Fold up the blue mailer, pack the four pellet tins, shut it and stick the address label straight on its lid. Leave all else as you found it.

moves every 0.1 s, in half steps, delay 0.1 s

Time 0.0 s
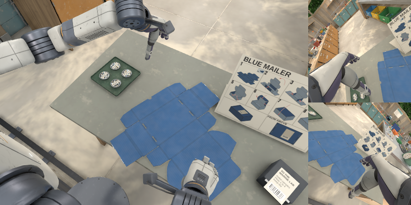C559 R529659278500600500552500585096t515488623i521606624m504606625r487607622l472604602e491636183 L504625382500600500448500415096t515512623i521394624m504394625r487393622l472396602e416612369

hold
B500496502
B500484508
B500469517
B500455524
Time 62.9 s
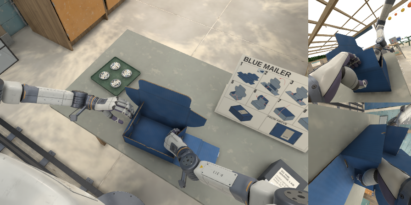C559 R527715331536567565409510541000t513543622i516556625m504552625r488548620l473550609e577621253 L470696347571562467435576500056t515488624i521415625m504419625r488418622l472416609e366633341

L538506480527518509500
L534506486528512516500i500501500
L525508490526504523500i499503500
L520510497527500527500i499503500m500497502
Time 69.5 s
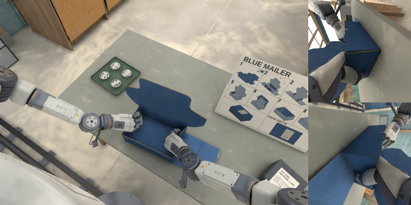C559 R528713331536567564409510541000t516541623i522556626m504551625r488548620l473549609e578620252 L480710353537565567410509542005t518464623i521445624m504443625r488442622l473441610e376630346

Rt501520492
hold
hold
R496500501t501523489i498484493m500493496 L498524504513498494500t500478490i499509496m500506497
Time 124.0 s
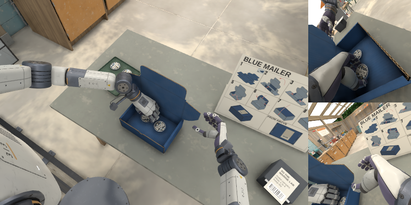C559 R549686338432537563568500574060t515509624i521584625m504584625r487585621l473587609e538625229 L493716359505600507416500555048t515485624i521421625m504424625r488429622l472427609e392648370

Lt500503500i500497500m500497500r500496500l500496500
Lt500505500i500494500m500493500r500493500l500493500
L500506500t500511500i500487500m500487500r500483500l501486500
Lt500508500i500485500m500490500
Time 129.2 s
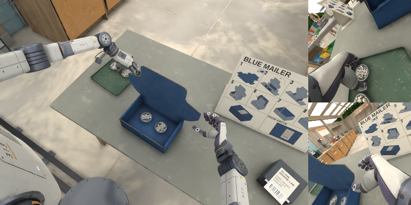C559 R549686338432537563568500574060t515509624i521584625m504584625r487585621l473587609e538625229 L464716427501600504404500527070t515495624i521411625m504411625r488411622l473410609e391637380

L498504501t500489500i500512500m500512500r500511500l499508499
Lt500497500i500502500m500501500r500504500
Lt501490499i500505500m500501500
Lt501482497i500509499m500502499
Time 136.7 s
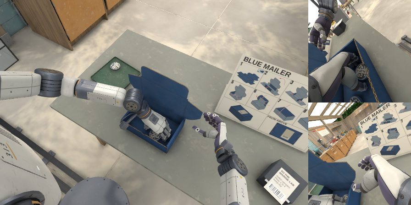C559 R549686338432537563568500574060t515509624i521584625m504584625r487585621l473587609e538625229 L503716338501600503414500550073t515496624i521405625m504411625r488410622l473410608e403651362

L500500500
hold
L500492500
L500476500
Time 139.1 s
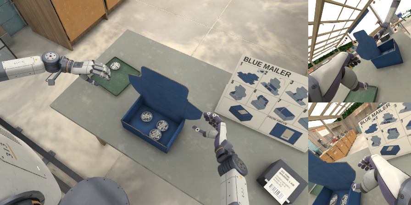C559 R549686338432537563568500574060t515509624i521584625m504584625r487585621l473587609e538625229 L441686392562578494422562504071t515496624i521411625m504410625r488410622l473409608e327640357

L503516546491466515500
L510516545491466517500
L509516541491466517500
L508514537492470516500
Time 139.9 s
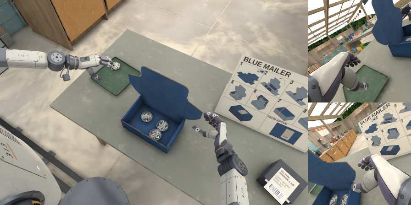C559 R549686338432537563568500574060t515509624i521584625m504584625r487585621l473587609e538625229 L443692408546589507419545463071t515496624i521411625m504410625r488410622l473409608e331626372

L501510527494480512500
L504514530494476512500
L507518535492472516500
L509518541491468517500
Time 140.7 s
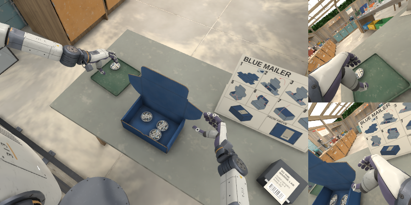C559 R549686339432537563568500574060t515509624i521584625m504584625r487585621l473587609e538625229 L444699423522597510433523429071t515496624i521411625m504410625r488410622l473409608e349609388

L510518545491464517500
L510518545491464517500
L510516545489466519500
L509516544491468517500
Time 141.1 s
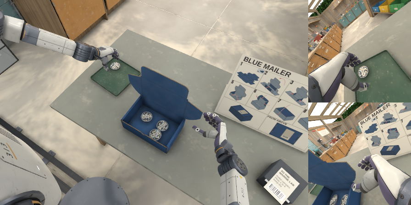C559 R549686339432537563568500574060t515509624i521584625m504584625r487585621l473587609e538625229 L446702433508599507451510413071t515496624i521411625m504410625r488410622l473409608e362608392

L509516541492470516500
L508514529494476512500
L505506519496484508500
L502502509
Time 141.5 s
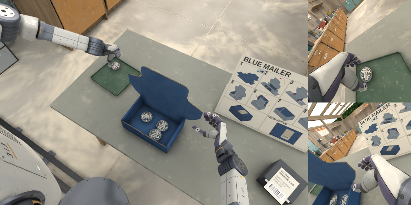C559 R549686339432537563568500574060t515509624i521584625m504584625r487585621l473587609e538625229 L447705440497600502468501405071t515496624i521411625m504410625r488410622l473409608e375609393

hold
hold
L500504500
L496524501
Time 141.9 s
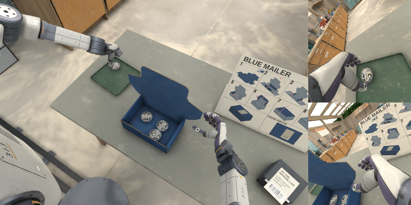C559 R549686338432537563568500574060t515509624i521584625m504584625r487585621l473587609e538625229 L447705441496600502470500405071t515496624i521411625m504410625r488410622l473409608e377610393

L492546503
L492554503
L497544502
L500526500
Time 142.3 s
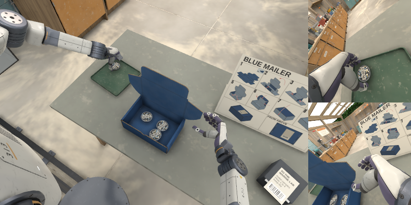C559 R549686339432537563568500574060t515509624i521584625m504584625r487585621l473587609e538625229 L446714441496600501470500405071t515496624i521411625m504410625r488410622l473409608e379614392

hold
hold
hold
Lt500493500i500508500m500506500r500505500l500508501
Lt500487500i500514500m500512500r500511500l500514501
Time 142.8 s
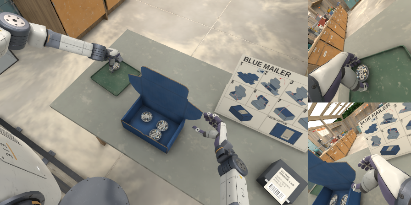C559 R549686338432537563568500574060t515509624i521584625m504584625r487585621l473587609e538625229 L446716441496600502470500405070t515496624i521411625m504410625r488410622l473409608e380616391

Li500514500m500512500r500511500
Lt500489500i500506500m500506500r500510500l500505500
Lt501501500i500499500m500505500l500502500
Lt501497500i500502500m501500500r500505500l500502500
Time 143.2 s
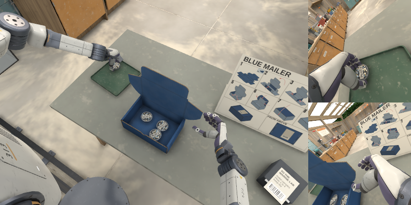C559 R549686338432537563568500574060t515509624i521584625m504584625r487585621l473587609e538625229 L446715441496600502470500405051t514488624i521421625m504422625r488423622l473422609e380616391

Lt501489499i500507500m500502500
Lt502480497i500511499m500503499
Lm500504499
Lt501480497i500514498m500507499r500503500l500503500
Lt501480497
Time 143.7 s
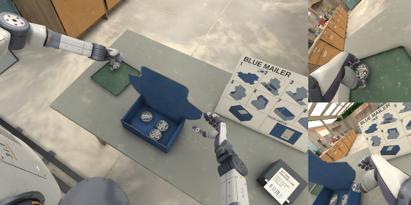C559 R549686338432537563568500574060t515509624i521584625m504584625r487585621l473587609e538625229 L446715441496600502470501405048t515485624i521421625m504423625r488426622l473424609e380616391

L500502500l500503500
hold
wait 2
L499500498
L499494498
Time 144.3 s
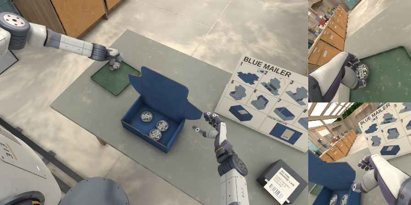C559 R549686338432537563568500574060t515509624i521584625m504584625r487585621l473587609e538625229 L446715441496600502470501405048t515485624i521422625m504424625r488429622l473427609e380616391

L500466497500502500500e486472508
L501434489500506500500e470452514
L503430465500516500500
L503450436498528501500
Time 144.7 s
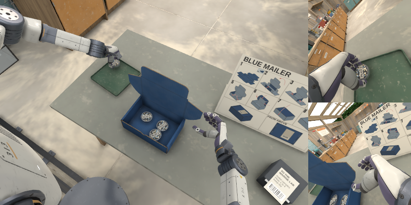C559 R549686339432537563568500574060t515509624i521584625m504584625r487585621l473587609e538625229 L447705438496600502465501406048t514485624i521422625m504424625r488429622l473427609e375609393

L504470418498536501500
L506476411498538501500
L507480405497540500500e464480500
L505480407499542498500e469482499
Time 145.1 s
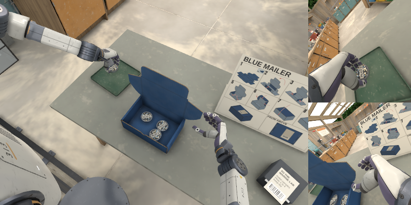C559 R549686339432537563568500574060t515509624i521584625m504584625r487585621l473587609e538625229 L447700422496600503444500417047t514485624i521422625m504424625r488429622l473427609e368606393

L505480407499542498500e472480499
L504480405498540501500e479484499
L505478407498540501500
L507480405498542501500
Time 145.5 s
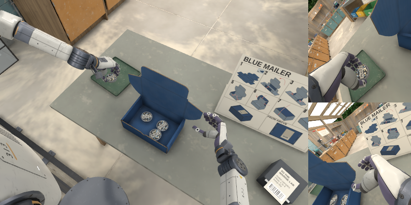C559 R549686338432537563568500574060t515509624i521584625m504584625r487585621l473587609e538625229 L448696403497600503423500437047t514485624i521422625m504424625r488429622l473427609e362602393

L505480407500542500500
L507478408499540498500
L507478405497540500500
L509480409498540501500e517486505
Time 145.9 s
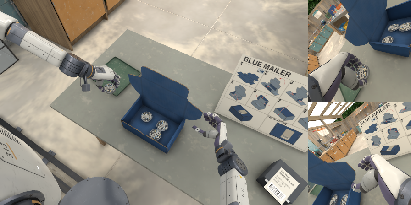C559 R549686338432537563568500574060t515509624i521584625m504584625r487585621l473587609e538625229 L450691384498600504408500462047t514485624i521422625m504424625r488429622l473427609e359600393

L519484414498540501500e532484508
L531488420500542500500e544484511
L543494428500542500500e561488510
L555498437498540501500e580488508
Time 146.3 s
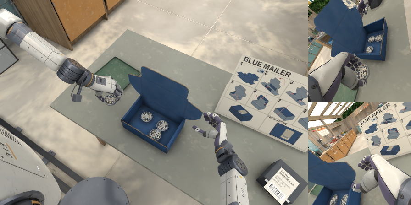C559 R549686338432537563568500574060t515509624i521584625m504584625r487585621l473587609e538625229 L454688366499600505400500491047t514485624i521422625m504424625r488429622l473427609e365598394

L569500446498540501500e596480506
L577504449497540500500e613476498
L583506453499540498500
L582508456500540500500t503480497i499514498
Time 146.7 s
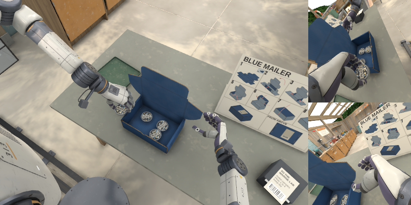C559 R549686339432537563568500574060t515509624i521584625m504584625r487585621l473587609e538625229 L468689355500600504402499519047t514485624i521422625m504424625r488429622l473427609e384594395

L576508458500538500500
L567504465500532500500
L546504474500522500500
L529502485500514500500
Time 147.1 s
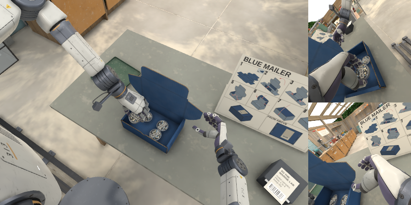C559 R549686338432537563568500574060t515509624i521584625m504584625r487585621l473587609e538625229 L483690347501600504410499543047t516486624i521422625m504424625r488429622l473427609e409586389

L512502493
Lt501481497
hold
hold
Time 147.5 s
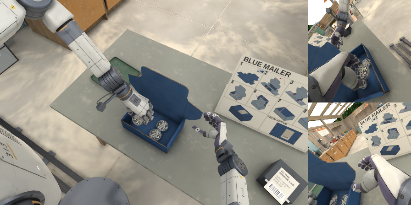C559 R549686339432537563568500574060t515509624i521584625m504584625r487585621l473587609e538625229 L486691345501600504412499547047t516486624i521422625m504424625r488429622l473427609e416583386

hold
L497534502
L497568505
L496588508
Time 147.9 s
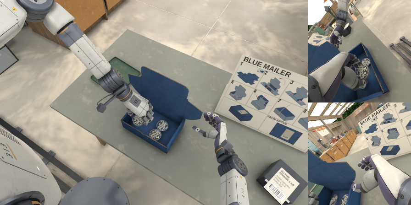C559 R549686338432537563568500574060t515509624i521584625m504584625r487585621l473587609e538625229 L485695345500600504412499547047t516486624i521422625m504424625r488429622l473427609e416585386

L501586507
L501576504t500481497i499513498
L501558502
L505538506
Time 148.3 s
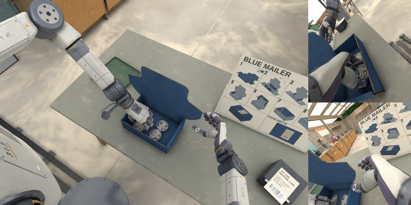C559 R549686339432537563568500574060t515509624i521584625m504584625r487585621l473587609e538625229 L485711347500600503412499547047t515486624i521422625m504424625r488429622l473427609e416601385

L507524509
L506510511
hold
hold
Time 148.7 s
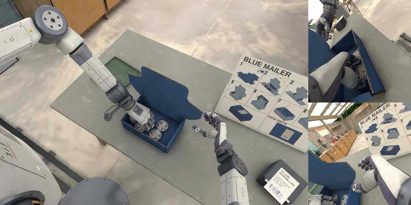C559 R549686338432537563568500574060t515509624i521584625m504584625r487585621l473587609e538625229 L486716348501600503412499547047t515486624i520422625m504424625r488429622l473427609e418605383

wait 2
R496500501 L500502500t500490499i500507499m501503499
R491500502 L500504500t500499500i500501500m500501500
R482500504500498500500 L500508500t500502500i500498500m500498500r500498500l500498500
R474502503500496500500 L499514498t500503500i500496500m500496500r500495500l500495500
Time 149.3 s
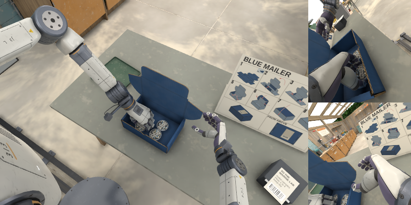C559 R548686339432537563568500574060t515509624i521584625m504584625r487585621l473587609e537625229 L486716348501600504412499547049t514487624i521422625m504424625r488429622l473427609e418605383

R467502493500496500500 L497522500t500507500i500490500m500489500r500488500l500487500
R464502480500496500500 L498526501t501507500i500487500m500487500r500487500l500485500
R459502464 Lt501507500i501484500m500488500r500488500
R454504455 L497528502t501508500i501483500m500491500
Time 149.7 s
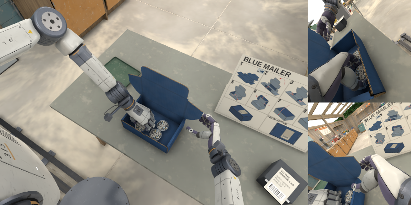C559 R541686337430537561566500575060t515509624i521584625m504584625r487585621l473587609e537625226 L487716348502600503412500547056t514490624i520422625m504416625r488418622l472414609e418606383

R443504463 Li501482500
R431502480 Lt501507500i501481500
R424500504500500500500m500498500 Lt501507500i501481499m500499500
R426500525499504498500 L494528502i501483499m500503501
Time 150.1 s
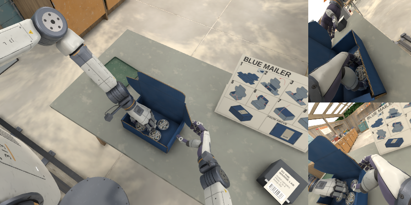C559 R530686329430538561566500575062t515509624i521587625m504585625r487585621l473587609e535625215 L487716348502600503412500547067t515494624i521416625m504407625r488412622l473410609e418606383

R433500545495512497500i500496501 Lt501502500i501496499m500504500
R442500553492520493500 Lt501498500i500507501m500504501
R454498554491528492500i500496500 Lt501496500i499508501
R470498549488532491500 Li499509501
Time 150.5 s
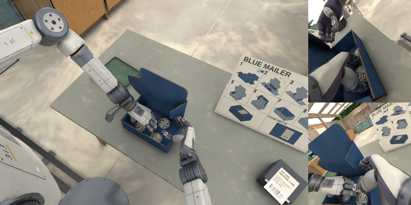C559 R517686335437542566572500569060t515509624i521584626m504584625r487585621l473587609e529635213 L488716347502600504412500547077t514499624i522403624m504410624r488412622l473410609e419606383

R489500544489528493500
R499500544492520493500i501501500 Li500508501
R506502546495512497500i501502500 L492526506500500503500t501493501i500504501m501502501
R508502542i501503500 Lt501487501i500507501m501503501
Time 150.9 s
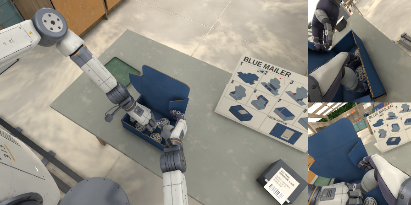C559 R514686344452549573583500555058t515509624i521581625m504584625r487585621l473587609e514652215 L488716347502600503412500547075t514498624i521406625m503409624r488412622l473410609e418606383

R508502529500502500500i501504500 Lt502480500i500511501m501505501
R502502516i500502500m500501500 L491526505t502476499i500513501m501507500
Lt502476499i500513501
Lt502481499i500512500m500506500
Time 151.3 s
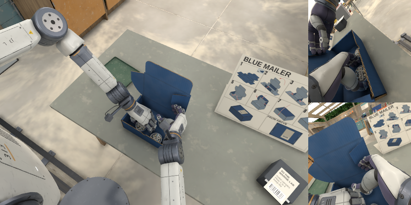C559 R514686350454550574585500553060t515509624i522584625m504583625r487585621l473587609e513654219 L487716348502600503412500547068t514493624i521408625m504411625r488412622l473410609e418606383

R504504505m500502500 Lt502491500
Lt501498500i500509500m500500501
Lt501497500m500503500r500509499l500508500
Rm500503500 Lt501498500r500510499l500509500
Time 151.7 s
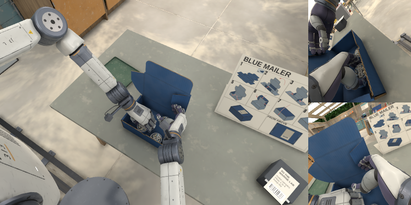C559 R514686350454550574585500553059t515509624i521584625m504583625r487585621l473587609e513654220 L487716347502600503412500547053t515483624i521413625m504416625r488412622l473410609e419606383

Lt501499500i500504500m500502500
R503504500t500496500i500504500m500508500r500504500l500503500 L494524505t501500500m500501500r500502500
R501504492501496502500m500509500 L494520505t501503500m500500501r500498500l500498500
R497504477502492503500m500509500 L494510505t501506501i501503501m500499501r500495500l500497500
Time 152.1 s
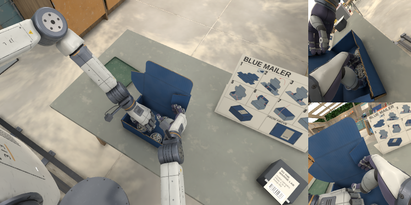C559 R514686350454550574585500553061t515509624i521585625m504584625r487586621l473588609e513654219 L487716347502600503412500547053t514484624i520413625m504417625r488421621l473419609e419606383

R495502461504488505500l500501500 L494496505t500507501m500498500r500494500
R496504447507482505500m500502500 L495470504t500507501l500497500
R506502439509474508500i499501500m500497500 L498436501t500503500i500502500m500499500l500497500
R518502435510470510500m500496500 L500410500l500497500
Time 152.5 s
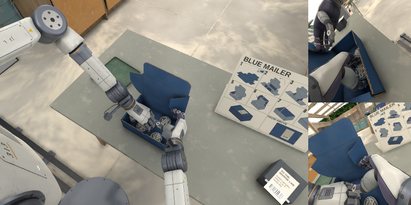C559 R513686342447547571580500560070t515506624i521588625m504593625r487589621l472591609e517648213 L486714348501600503412500547059t515490625i521416626m504416625r488415621l473416609e418604384

R526502433510470510500 L498400501
R515506435507474505500m500498500 L488414507494494499500i500499500
R492504438499482496500 L470442514486486496500
R468502456490488485500 L452468520479480493500
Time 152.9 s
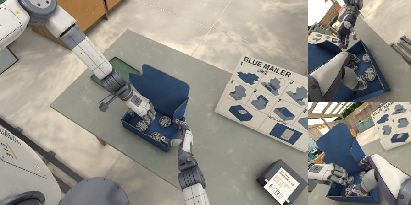C559 R516687328432539562567500574068t515505624i521588625m504589625r487589621l473591609e531629210 L486695348501600502411500546060t515491624i521416626m504415625r488415621l473413609e415587387

R458502479486490476500 L440486527475474491500
R456502496484488470500 L437496529474472493500
R460504501482486468500 L437500529473470491500
R464504503482486468500 L440498527473472491500
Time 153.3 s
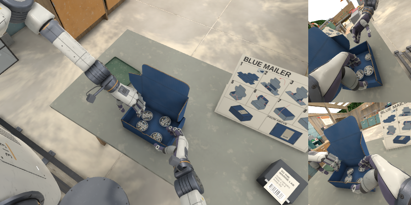C559 R509688322434554552560497580068t515505624i520588625m504588625r487589621l473591609e532625206 L475690353508599487405511529061t515491624i521416626m504415625r488415621l473413609e393592394

R467504503484488467500 L438498528473472491500
R468502508483488465500 L437498527475472491500
R473504511481486466500e522482544 L437498527475470491500
R481502518482486468500e525478554 L437498527473470491500
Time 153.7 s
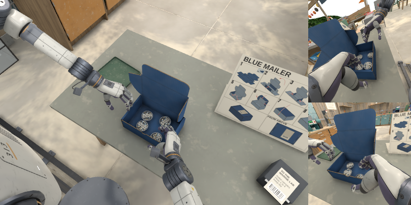C559 R502689322445574539552494585068t515505624i520588625m504588625r487589621l473591609e535622210 L463689358518594472402521506061t515491624i521416626m504415625r488415621l473413609e369600395

R486504521482488468500e520484555 L438498528473472491500
R493506526482488468500e517488560 L440498527474472490500
R498506530482486468500e515490567 L444498526475472491500
R503506533482486468500e513488571 L453500527474472493500
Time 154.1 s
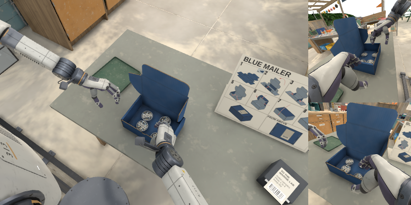C559 R500691326461589524542494590068t515505624i520588625m504588625r487589621l473591609e539619221 L451688363531586460405526482061t515491624i521416626m504415625r488415621l473413609e350603390

R507506535484488467500e510488574 L468500530473470491500
R511508540484488467500e507488576 L489502534473470491500
R513510539484488470500 L507502538474472493500
R511522537485490474500 L525500539475472491500
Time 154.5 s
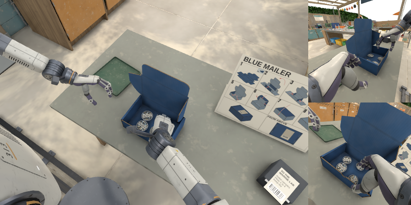C559 R502692332481598510533496594068t515505624i520588625m504588625r487589621l473591609e541616236 L444688369545575452413525457061t515491624i521416626m504415625r488415621l473413609e341604386

R513542533488492479500 L538500542474470490500
R514562530494496487500 L545502541474470490500
R514580524498498494500 L547502540475472491500
R513580520e478538527 L547502540474472493500
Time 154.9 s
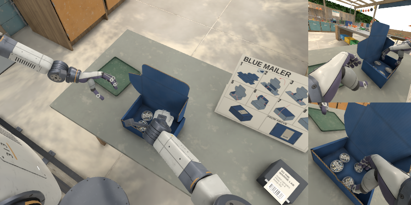C559 R505700339496600501527500596068t515505624i520588625m504588625r487589621l473591609e539619248 L451687377560562450426521436061t515491624i521416626m504415625r488415621l473413609e344610386

R510568515 L548500541474470493500
R505542509 L546500543475470491500
R502522503 L545502541475470491500
R500514497m500502501 L546502533475472491500
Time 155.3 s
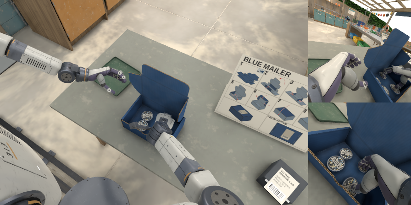C559 R507713343497600501526500596068t515505624i520588625m504587624r487589621l473591609e536625253 L462687386573550453441511420061t515491624i521416626m504415625r488415621l473413609e349616386

L548502518478476492500
Rm500503501 L544502498485482494500
L539502475
Rm500504502 L528502465497496500500
